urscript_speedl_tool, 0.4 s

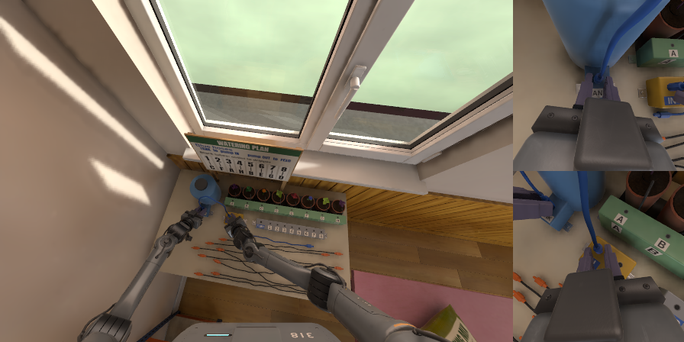R -142 952 144, -40 73 55, 81 0 58, 23. L -304 958 187, 23 73 64, 94 0 -33, 23. Base. Head 0 66. Camera 1020, 0 91 41, 100 0 0

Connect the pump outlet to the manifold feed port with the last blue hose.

speedl(in_tool([0.006, 0.001, -0.041, 0.00, 0.00, 0.00]), a=5) # right
rq_move(192) # right
speedl(in_tool([0.011, 0.000, -0.048, 0.00, -0.01, 0.01]), a=5) # left
rq_move(192) # left
set_base([0.000, 0.000, 0.000])
set_head([0.00, 0.00])
